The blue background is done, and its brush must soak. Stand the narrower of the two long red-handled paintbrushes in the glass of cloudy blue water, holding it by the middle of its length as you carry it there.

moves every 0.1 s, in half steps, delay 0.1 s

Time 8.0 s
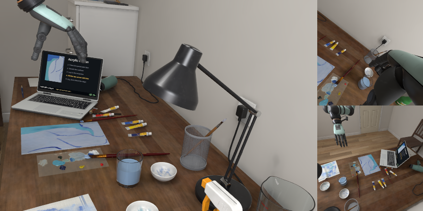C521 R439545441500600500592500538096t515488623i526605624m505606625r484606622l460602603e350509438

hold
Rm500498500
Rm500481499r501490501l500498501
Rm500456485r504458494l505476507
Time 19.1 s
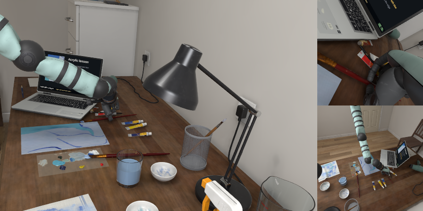C521 R461636546523597512471495596000t515535608i522555608m505543574r489540566l473537559e404556475

R496506495t501507497m500500497r500500497l500500497
R496498495i499494498m500500497r500500497
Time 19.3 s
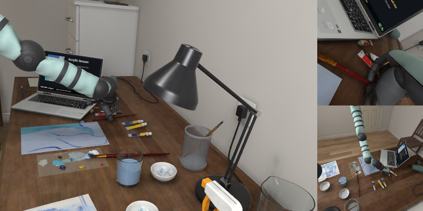C521 R461636546523597512471495596000t515537607i522555608m505543571r489540563l473537558e404556475

R496486495i499493497m500500497r500500497l500500498
R499464498502500496500t501505499m500500497r500500497l500500498
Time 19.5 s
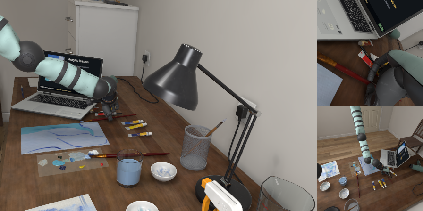C521 R461636545522597512471495596000t515537607i522555609m505543570r489540562l473537556e404556475

R501442502504500492500t501503500i500496498m500500497r500500497l500500498
R499430498508500484500m500500497r500501497l500500498
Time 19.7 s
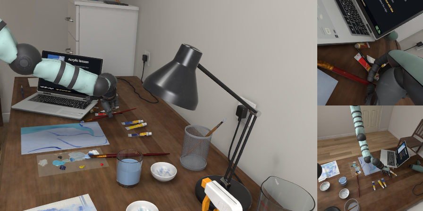C521 R461630545524596513471494596000t515537607i522554609m505544568r489540560l473537555e402558474

R498424497513500478500m500500497l500501498
R495424494515500474500t502505498i500495497m500500497r500501498l500501498
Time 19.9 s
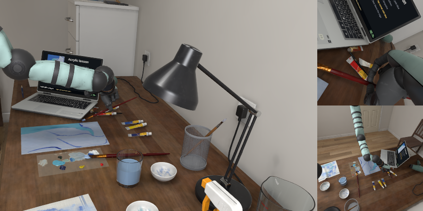C521 R461622545531594516471493595000t515537608i522555609m505544566r488541558l473537554e398562472

R500422493516500471500i500494496m500501498r500501498
R499442496513500478500t501506497m500501498l500501498
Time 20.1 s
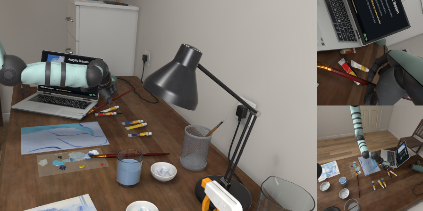C521 R461613545541589522470491595000t515537608i522555609m505544564r488541557l473538553e392567469

R500474497507500490500t501507496i499493495m500501499r500501499
Rt501507497l500501499
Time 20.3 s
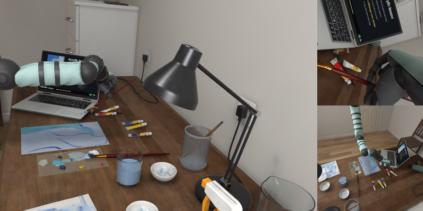C521 R461608544547585525469489595000t515537608i522555609m505545563r488542556l473539552e388570467

Rt501504498i500495497r500501500l500501499
Rt501502499i500497498l500501500
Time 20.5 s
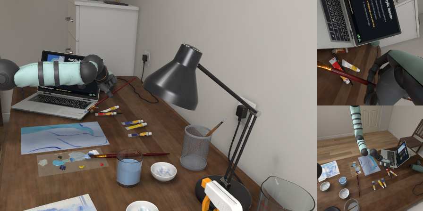C521 R461607544547584526469489594000t515537608i522555609m505545563r488543556l472540551e388570467

R510490483496504498500m500500501r500500501l500500501
R525476457491512492500
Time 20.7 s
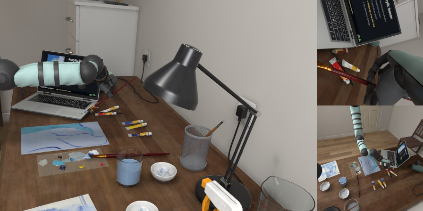C521 R461607544548584525470489595000t515536608i522555609m505545563r488543556l472540551e388570467

R536466434489518488500m500500502r500499501
R542464422487520490500
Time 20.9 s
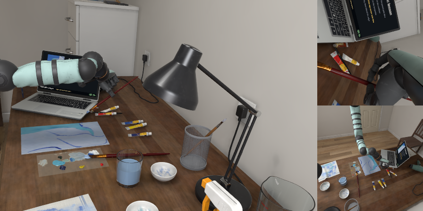C521 R466603535553583517477495597000t515536608i522555609m505545564r488542557l472540552e387571464

R549464419486518488500r500500501
R553468416489518488500t501504499i500496498m500500499
